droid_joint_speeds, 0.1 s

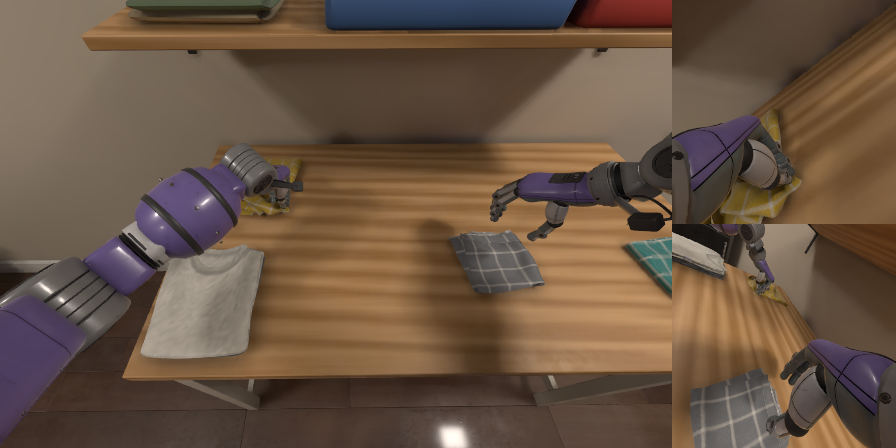R joints 123 77 -120 97 116 -36 -43, 486 -342 903, 1 1 -100, 70 71 2, 54, tips 15 12 124, 21 82 125, 4 82 125, -12 82 121. L joints 69 26 -52 80 25 -63 40, 625 128 816, 2 0 -100, -100 5 -2, 0, tips 12 -41 125, 21 -45 124, 3 -53 125, -12 -47 122. Torso joints 439. Base. Head 0 52. Camera 158 0 1316, 62 0 -78, 0 -100 0

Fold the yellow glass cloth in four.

[0.00, 0.00, 0.00, -0.01, 0.01, 0.00, -0.01, 0.44, 0.000, 0.000, 0.000, 0.000, 0.000, 0.000, 0.000, 0.000, 0.000, 0.000, 0.000, 0.000, 0.00, 0.00, 0.00, 0.00, 0.00, 0.00, 0.00, 1.00, 0.000, 0.000, 0.000, 0.000, 0.000, 0.000, 0.000, 0.000, 0.000, 0.000, 0.000, 0.000, 0.000, 0.000, 0.000, 0.00, 0.00, 0.00]
